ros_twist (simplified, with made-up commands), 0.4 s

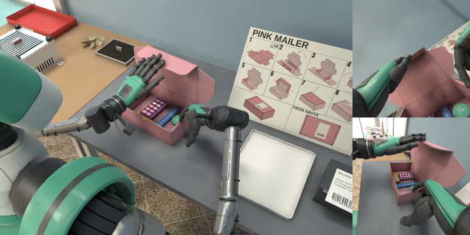R 477 -142 83, -23 38 -90, 71 70 11, 55, tips 15 -1 124, 15 94 125, 6 44 74, -10 40 66, -21 39 59. L 541 7 145, 83 -14 -55, -54 10 -84, 29, tips 55 -104 74, 27 -141 99, 4 -153 102, -17 -142 100, -40 -123 85. Base. Camera -38 -479 783, 57 40 -72, 54 -84 -5

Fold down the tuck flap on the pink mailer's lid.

right_twist: {linear: {x: 0.002, y: -0.032, z: 0.069}, angular: {x: 0.00, y: 0.00, z: 0.00}}
right_gripper: {position: 0.051}
right_thumb: {thumb_x: 0.000, thumb_y: 0.000, thumb_z: 0.000}
right_index: {index_x: 0.000, index_y: -0.003, index_z: 0.000}
right_middle: {middle_x: 0.000, middle_y: 0.000, middle_z: 0.000}
right_ring: {ring_x: 0.000, ring_y: 0.000, ring_z: 0.000}
right_little: {little_x: 0.000, little_y: 0.000, little_z: 0.000}
left_twist: {linear: {x: 0.043, y: 0.195, z: 0.077}, angular: {x: 0.00, y: 0.04, z: 0.00}}
left_gripper: {position: 0.029}
left_thumb: {thumb_x: 0.000, thumb_y: 0.000, thumb_z: 0.000}
left_index: {index_x: 0.000, index_y: -0.004, index_z: -0.004}
left_middle: {middle_x: 0.000, middle_y: 0.000, middle_z: 0.000}
left_ring: {ring_x: 0.001, ring_y: -0.005, ring_z: -0.004}
left_little: {little_x: 0.000, little_y: 0.000, little_z: 0.000}
cmd_vel: {linear: {x: 0.000, y: 0.000}, angular: {z: 0.000}}
